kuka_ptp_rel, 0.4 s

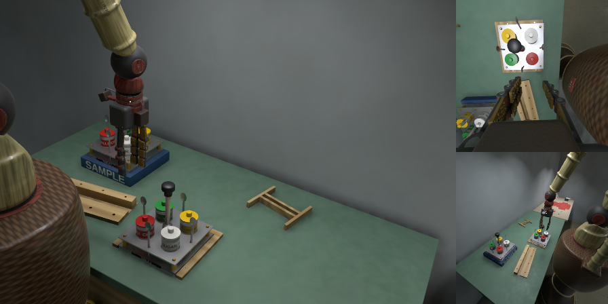R joints 6 -9 41 123 3 25 71, 363 -25 252, 0 2 -100, -98 -18 -1, 50. Torso joints 387. Base. Camera -297 -838 896, 69 52 -50, 64 -77 8

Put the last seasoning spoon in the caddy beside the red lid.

PTP_REL {A1 0.06, A2 -0.64, A3 -0.33, A4 0.51, A5 -0.05, A6 0.44, A7 -0.01}
GRIP(59.6)
